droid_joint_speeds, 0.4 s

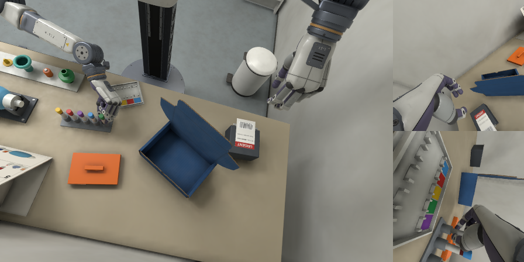R joints 39 37 -78 116 -7 -48 -4, 511 -27 851, 81 -12 -58, 15 99 0, 1, tips 15 35 124, 16 58 126, 7 44 69, -10 40 61, -21 39 55. L joints 11 106 14 111 99 -73 25, 459 424 1215, 0 0 -100, -100 0 0, 30, tips 15 -24 124, 24 -69 125, 7 -70 125, -10 -40 66, -21 -39 60. Torso joints 712. Camera 745 222 1612, -34 10 -93, -20 96 18

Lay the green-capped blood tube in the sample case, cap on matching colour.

[0.07, 0.02, 0.01, 0.09, 0.11, -0.09, -0.04, 1.00, 0.000, 0.000, 0.000, 0.000, 0.000, 0.000, 0.000, 0.000, -0.006, 0.000, 0.002, -0.007, -0.002, 0.001, -0.006, 0.00, 0.00, 0.00, 0.00, 0.00, 0.00, 0.00, 0.69, 0.000, 0.000, 0.000, 0.000, 0.000, 0.000, 0.000, 0.000, 0.000, 0.000, 0.000, 0.000, 0.000, 0.000, 0.000, 0.000]
